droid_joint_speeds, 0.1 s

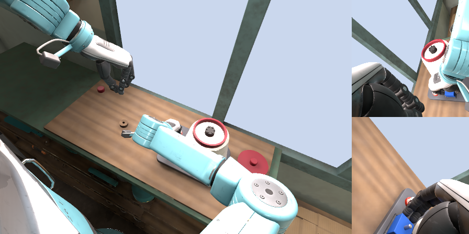R joints 80 16 -98 105 30 -83 82, 480 -11 57, 6 -13 -99, 98 21 3, 38, tips 15 20 125, 24 73 126, 7 73 125. L joints 120 49 -92 135 80 -69 58, 396 104 295, 0 0 -100, -83 55 0, 0, tips 14 -41 124, 24 -48 125, 6 -50 125. Torso joints 297. Base. Camera 165 -236 657, 53 37 -76, 63 -78 7

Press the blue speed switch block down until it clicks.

[0.00, 0.13, 0.10, 0.13, 0.02, 0.09, 0.02, 0.60, 0.000, 0.000, 0.000, 0.000, 0.000, 0.000, 0.000, 0.000, 0.000, 0.00, -0.01, 0.00, 0.00, 0.00, 0.00, 0.00, 1.00, 0.000, 0.000, 0.000, 0.000, 0.000, 0.000, 0.000, 0.000, 0.000, 0.000, 0.000, 0.000, 0.00]
